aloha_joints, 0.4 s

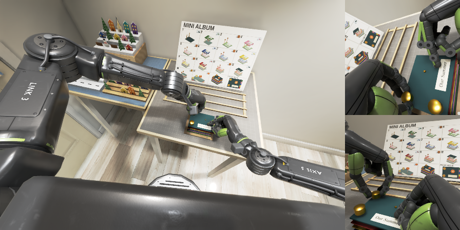R joints 28 70 -78 135 -40 -42 139, 378 -134 64, 38 65 -66, 91 -17 37, 0, tips 21 44 80, 18 42 122, 6 44 74, -10 40 66, -22 39 60. L joints 95 19 -111 105 64 -40 43, 430 -63 75, -1 1 -100, -54 84 1, 14, tips 16 -32 124, 23 -63 125, 6 -61 124, -10 -43 56, -22 -42 51. Torso joints 394. Base. Head 5 57. Camera 91 5 550, 55 5 -83, 9 -100 0
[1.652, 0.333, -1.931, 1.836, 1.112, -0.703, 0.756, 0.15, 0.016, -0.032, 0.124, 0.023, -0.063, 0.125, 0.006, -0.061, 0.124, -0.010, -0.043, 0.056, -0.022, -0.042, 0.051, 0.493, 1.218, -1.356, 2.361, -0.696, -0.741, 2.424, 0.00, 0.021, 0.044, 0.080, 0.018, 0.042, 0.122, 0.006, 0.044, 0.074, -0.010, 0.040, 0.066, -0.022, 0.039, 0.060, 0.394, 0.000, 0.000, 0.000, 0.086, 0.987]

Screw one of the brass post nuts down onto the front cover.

[1.608, 0.343, -1.875, 1.665, 1.713, -0.641, -0.223, 0.00, 0.016, -0.042, 0.121, 0.023, -0.058, 0.124, 0.006, -0.059, 0.124, -0.010, -0.043, 0.056, -0.021, -0.041, 0.052, 0.495, 1.217, -1.358, 2.359, -0.688, -0.741, 2.418, 0.00, 0.021, 0.044, 0.080, 0.016, 0.042, 0.122, 0.006, 0.044, 0.074, -0.010, 0.040, 0.066, -0.022, 0.039, 0.060, 0.392, 0.000, 0.000, 0.000, 0.086, 0.987]
